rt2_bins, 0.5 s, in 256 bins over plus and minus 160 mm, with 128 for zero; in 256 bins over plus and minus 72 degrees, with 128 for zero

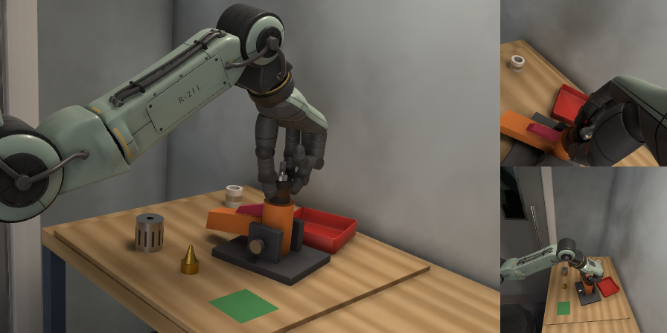R 740 -34 139, 0 0 -100, 100 10 0, 26, tips 20 32 149, 31 78 150, 8 78 151, -13 48 80. Camera 24 -684 450, 68 68 -29, 72 -69 8

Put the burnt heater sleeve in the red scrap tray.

0 128 128 128 128 128 128 234 129 137 126 127 125 127 128 125 126 128 128 125
